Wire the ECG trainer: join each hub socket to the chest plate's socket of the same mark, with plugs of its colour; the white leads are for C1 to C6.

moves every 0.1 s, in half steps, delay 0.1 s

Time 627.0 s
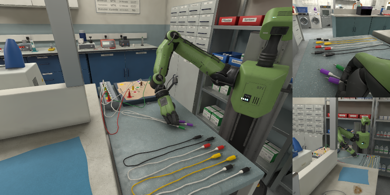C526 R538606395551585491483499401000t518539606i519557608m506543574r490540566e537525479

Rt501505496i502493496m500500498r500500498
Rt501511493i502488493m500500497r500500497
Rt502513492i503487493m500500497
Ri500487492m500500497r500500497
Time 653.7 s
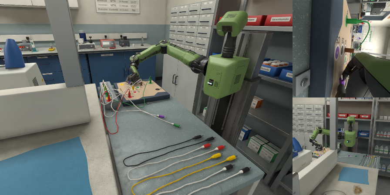C526 R470597493442555440571498430001t517535606i519557608m507545563r490543555e538545571

Rt500498500i500502500
Rt500496500i500504500
Rt500495501i500504500
Rt500495500i499507499m500499505r500498504
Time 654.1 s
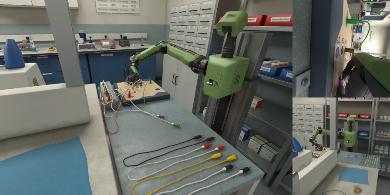C526 R470597493442555440571498430006t518531606i519560608m507545563r490543555e538545571

Rt500498500m500498507r500497506
Rt500499500m500498507r500497507
Rm500500506r500499506
Rr500500504
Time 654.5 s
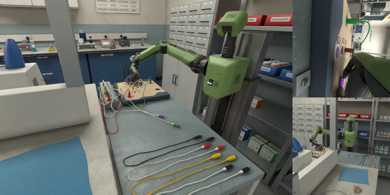C526 R470597493442555440571498430012t518528606i518566607m507543570r490540562e538545571

Rm500500503r500501503
R502498499
R500486500499498498500r500500501
R501472502
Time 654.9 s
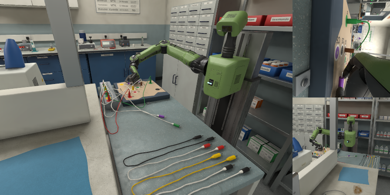C526 R470596493443555439571497430012t518528606i518566607m507543574r490540566e538545571

R499454504502498493500
R501442510508498487500
R502428514515498480500
R504418520520500477500
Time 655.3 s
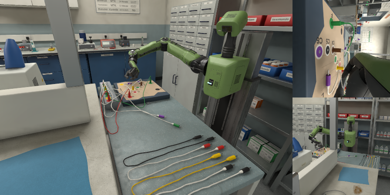C526 R470587495448561441572495431012t518528606i518566607m507543574r490540566e538540569

R504414524524504475500
R504414526525506475500
R504422524524508477500
R503434522524508482500
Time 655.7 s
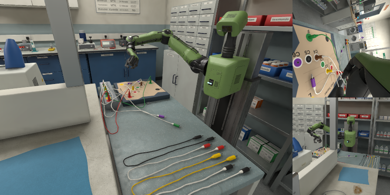C526 R471569500459579454569494428012t518528606i518566607m507543574r490540566e539525561

R502460514515504489500
R501486504505502496500
hold
hold
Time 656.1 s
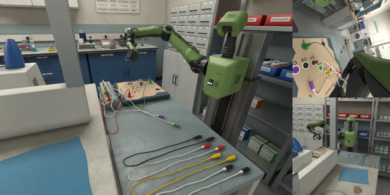C526 R472562503463585463566496425012t518528606i518566607m507543574r490540566e540518555

R500500500 B500500501
B500500511
B500500528
B500500546
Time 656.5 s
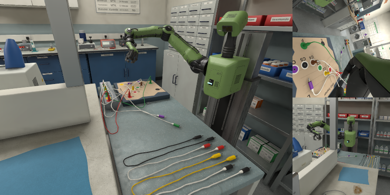C526 R472562500463585461568496427012t518528606i518566607m507543574r490540566e539518554

R500500494 B500500554
B500500550
R502500499 B500500536
B500500517
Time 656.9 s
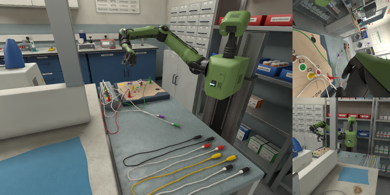C526 R471562476469585457578496437012t518528606i518566607m507543574r490540566e530518541

R499500504
hold
hold
hold
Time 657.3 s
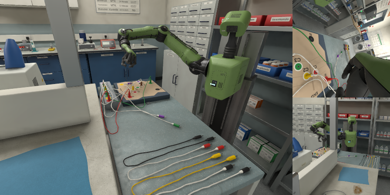C526 R471563474470585456579496438012t518528606i518566607m507543574r490540566e528518538

hold
R493510511507508489500t500504500i500496500
R486522521514516479500t500502499i500498499
R481530525517520475500t500507498i500494498m500500498r500500498
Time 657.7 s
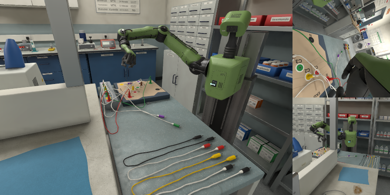C526 R470564476473588460576494435009t518530606i518564607m507543574r490540566e528519537

R481532527517520475500t499500500i500499500m499500500r501500500
R483532526518520477500t500504499i501495499m500500499r500500499
R483532525520520477500t500499501i500500501m500500501r500500501
R484534522520520479500t501502499i501497499r499500500
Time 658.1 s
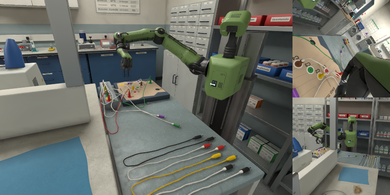C526 R467571483485595475564490424003t517533605i518560606m506543573r490540565e524522533

R484536522520520479500t500499501i499502501r500500501
R486536521520522479500t500499501
R487536519521522481500
R489538516521522481500
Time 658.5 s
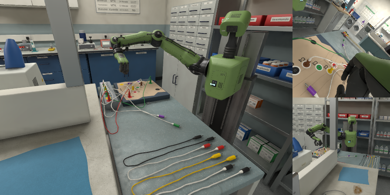C526 R464579488498600490550493414005t518533606i518562607m506543574r490540566e519526528

R490542514520522483500
R491546511517518486500
R494544508512512492500
R497526505
